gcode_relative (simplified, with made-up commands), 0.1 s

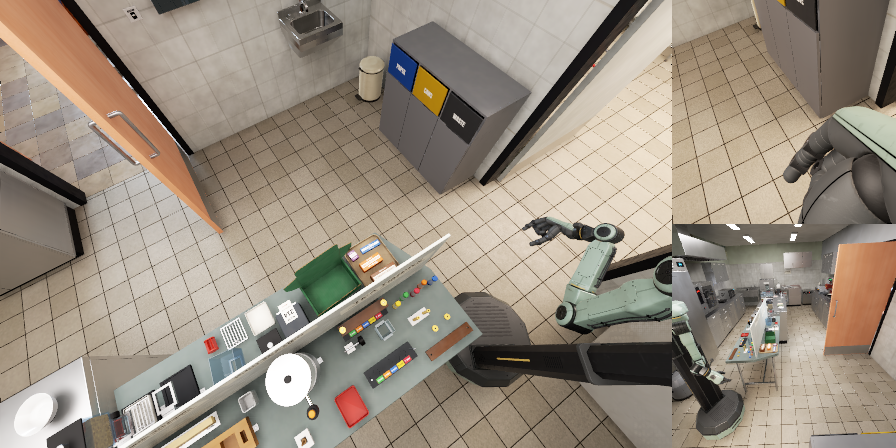R 397 47 169, -17 66 -73, 92 -15 -35, 50, tips 20 9 149, 20 103 150, 8 52 90, -13 49 80. Base. Camera -69 895 1353, 42 3 -91, -1 -100 -4

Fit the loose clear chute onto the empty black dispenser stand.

G91 G1 X-3.9 Y21.6 Z-1.0 A-0.2 B0.8 C2.7 S50.2
